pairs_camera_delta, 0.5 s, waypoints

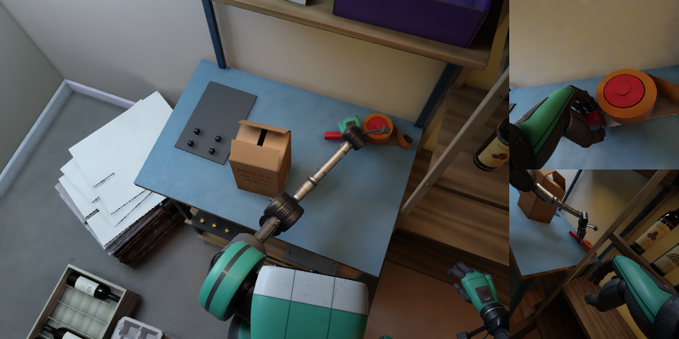R 560 307 1194, -1 3 100, -22 -97 3, 22, tips 15 28 125, 23 66 126, 7 66 126, -10 40 66, -22 39 59. L 374 -125 1573, 28 37 89, 11 91 -41, 44, tips 15 -18 124, 21 -77 125, 4 -77 125, -12 -77 121, -27 -79 110. Base. Camera 1448, -8 -39 -92

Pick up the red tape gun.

R: position x=+0 y=+0 z=+0 grip=-1 thumb thumb_x=+0 thumb_y=+0 thumb_z=+0 middle middle_x=+0 middle_y=+0 middle_z=+0 ring ring_x=+0 ring_y=+0 ring_z=-1 little little_x=+0 little_y=+0 little_z=+0 | L: position x=+0 y=+0 z=+0 grip=-15 thumb thumb_x=+0 thumb_y=-6 thumb_z=+0 index index_x=+0 index_y=+10 index_z=+0 middle middle_x=+0 middle_y=+10 middle_z=+0 ring ring_x=+0 ring_y=+10 ring_z=+0 little little_x=+0 little_y=+7 little_z=+0 | base forward=+0 left=+0 turn_left=+0.0
